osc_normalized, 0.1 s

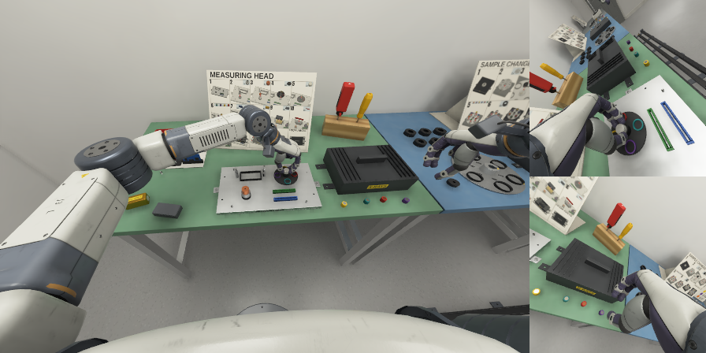R 395 -455 190, 0 0 -100, 98 -21 0, 26, tips 15 26 124, 23 67 125, 6 67 125, -10 40 66, -21 39 60. L 545 -117 57, 0 0 -100, -12 99 0, 13, tips 15 -31 124, 23 -59 125, 6 -60 125, -10 -42 58, -22 -41 52. Base. Head -5 49. Camera 128 -6 509, 65 -5 -76, -8 -100 0

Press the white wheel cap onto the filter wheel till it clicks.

[0.000, 0.000, 0.000, 0.000, 0.000, 0.000, 0.47, 0.000, 0.000, 0.000, 0.000, 0.000, 0.000, 0.000, 0.000, 0.000, 0.000, 0.000, 0.000, 0.000, 0.000, 0.000, 0.000, 0.000, 0.000, 0.000, 0.000, 0.000, 1.00, 0.000, 0.000, 0.000, 0.000, 0.000, 0.000, 0.000, 0.000, 0.000, 0.000, 0.000, 0.000, 0.000, 0.000, 0.000, 0.000, 0.000, 0.000, 0.000, 0.000]
